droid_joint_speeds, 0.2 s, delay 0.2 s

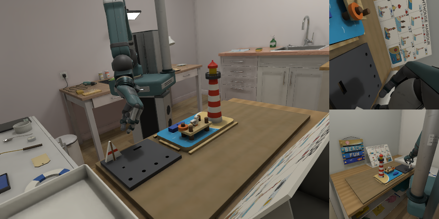R joints -30 22 130 -19 -46, 511 240 976, 48 -23 -85, 43 90 0, 8, tips 15 30 124, 15 61 125, 6 44 74. Torso joints 670. Base. Camera 1003 603 1239, -86 -39 -34, -37 92 -12

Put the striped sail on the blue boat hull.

[0.06, 0.03, -0.05, -0.01, -0.05, 0.91, 0.000, 0.000, 0.000, 0.000, 0.000, 0.000, 0.000, 0.000, 0.000, 0.000, 0.000, 0.000, 0.00]
